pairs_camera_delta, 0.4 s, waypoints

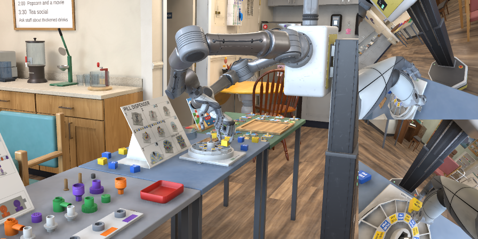R 220 96 2111, 0 98 19, 87 10 -48, 18, tips 15 26 134, 16 72 135, 7 49 68, -12 47 60. L 134 28 1902, -1 98 20, -93 7 -37, 53, tips 13 -16 134, 25 -86 136, 7 -86 136, -11 -86 131. Base. Camera 600, 0 -98 -20

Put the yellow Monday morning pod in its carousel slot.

R: position x=+0 y=+21 z=+3 rotation rx=+0.0 ry=+0.1 rz=+0.0 grip=-15 thumb thumb_x=-1 thumb_y=+11 thumb_z=-2 index index_x=+2 index_y=-11 index_z=-3 middle middle_x=+0 middle_y=+0 middle_z=+0 ring ring_x=+0 ring_y=+0 ring_z=+0 | L: grip=+1 thumb thumb_x=+0 thumb_y=+0 thumb_z=+0 index index_x=+0 index_y=+0 index_z=+0 middle middle_x=+0 middle_y=+0 middle_z=+0 ring ring_x=+0 ring_y=+0 ring_z=+0 | base forward=+0 left=+0 turn_left=+0.0
